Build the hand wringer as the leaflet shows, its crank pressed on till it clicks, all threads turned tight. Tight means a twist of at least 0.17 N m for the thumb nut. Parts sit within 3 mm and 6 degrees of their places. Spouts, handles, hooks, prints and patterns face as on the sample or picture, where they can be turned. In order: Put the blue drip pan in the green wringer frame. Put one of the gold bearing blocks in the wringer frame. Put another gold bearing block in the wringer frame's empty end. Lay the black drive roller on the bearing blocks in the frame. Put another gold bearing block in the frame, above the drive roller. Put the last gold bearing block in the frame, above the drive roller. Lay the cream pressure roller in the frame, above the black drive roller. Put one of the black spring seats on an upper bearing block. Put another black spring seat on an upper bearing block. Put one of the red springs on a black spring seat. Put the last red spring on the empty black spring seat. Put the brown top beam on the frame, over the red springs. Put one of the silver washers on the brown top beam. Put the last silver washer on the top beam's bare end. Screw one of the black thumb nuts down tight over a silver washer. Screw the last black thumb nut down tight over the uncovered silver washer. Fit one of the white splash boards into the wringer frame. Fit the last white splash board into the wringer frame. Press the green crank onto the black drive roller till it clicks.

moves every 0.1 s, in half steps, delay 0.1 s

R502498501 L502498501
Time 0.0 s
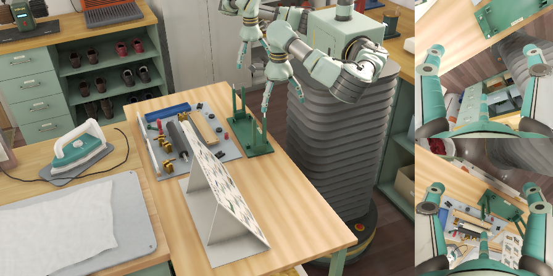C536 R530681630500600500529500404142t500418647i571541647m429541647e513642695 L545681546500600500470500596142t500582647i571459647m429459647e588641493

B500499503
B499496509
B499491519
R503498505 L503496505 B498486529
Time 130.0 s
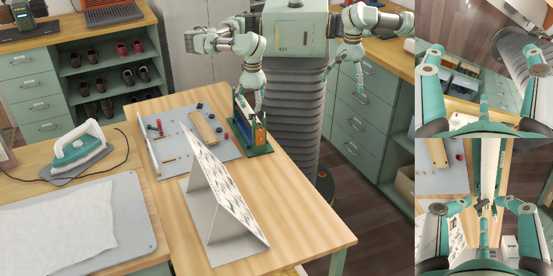C536 R521694564498600501598502481054t500465648i531518648m470517647e472647612 L612681570500600500403500523142t500582647i571459647m429459647e678640581

R426536608502458499500t500503499i497498499m502499499
R428540607501458498500i497498499
R430540607502458501500
R428540607500460500500
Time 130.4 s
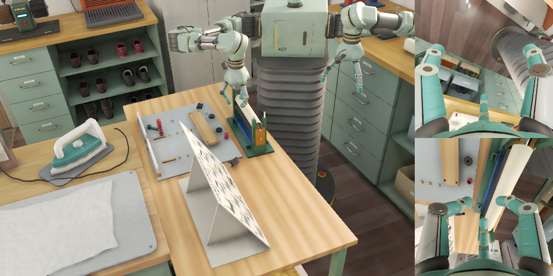C536 R508701582499600501600501507049t500468647i529516647m472516647e456652627 L611681570500600500403500523142t500582647i571459647m429459647e678640581

R428542607500460500500
R428542607501460498500
R428542607501458498500
R428542607502458499500
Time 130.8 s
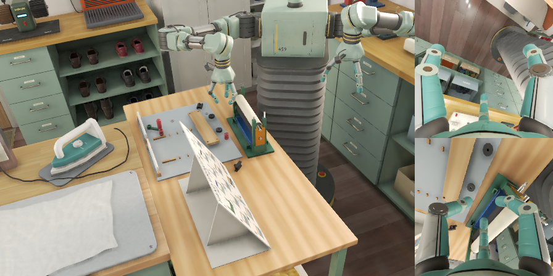C536 R495709600499600500595500531049t500468647i528516647m472516646e444656647 L611681570500600500403500523142t500582647i571459647m429459647e678640581

R429540605500460500500
R424540601500460500500
R420540598500460500500
R420540598501458498500
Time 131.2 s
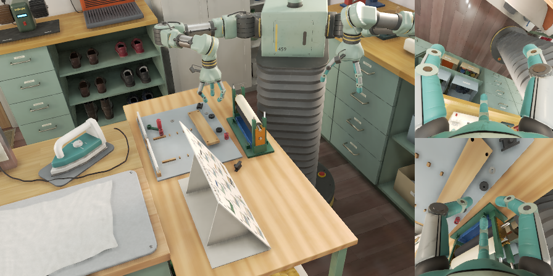C536 R482717618500600500585500553049t500468647i528516647m472516646e437660672 L611681570500600500403500523142t500582647i571459647m429459647e678640581

R425540597500460500500
R441534591500464500500
R458528582500472500500
R476518564500478500500
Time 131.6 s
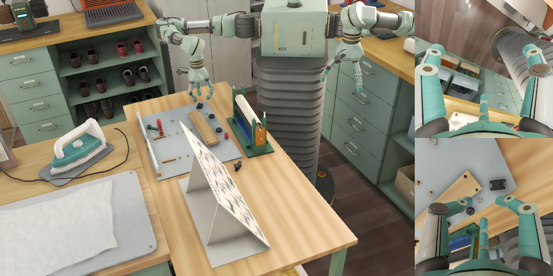C536 R470723634501600500571499570049t500468647i528516647m472516646e437663696 L611681570500600500403500523142t500582647i571459647m429459647e678640581

R483512547500484500500
R489508530
R493504519500494500500
hold
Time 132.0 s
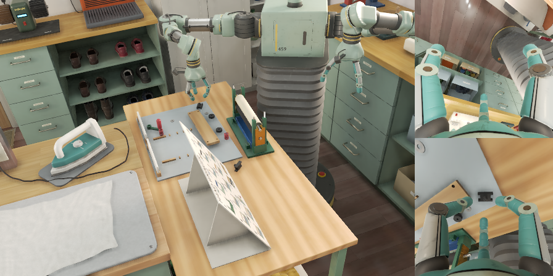C536 R468726640501600500566499575049t500468647i528516647m472516646e439664705 L611681570500600500403500523142t500582647i571459647m429459647e678640581

R501498504
hold
hold
hold
R501498502
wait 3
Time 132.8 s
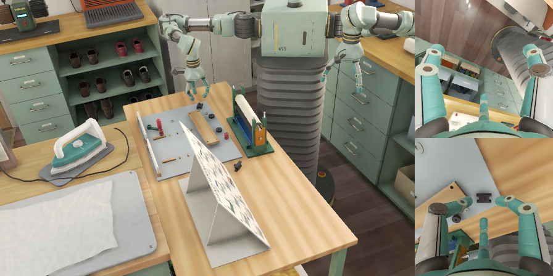C536 R467726641501600500565499576049t500468647i528516647m472516646e440664706 L611681570500600500403500523142t500582647i571459647m429459647e678640581

hold
R504496499
hold
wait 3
R503512503
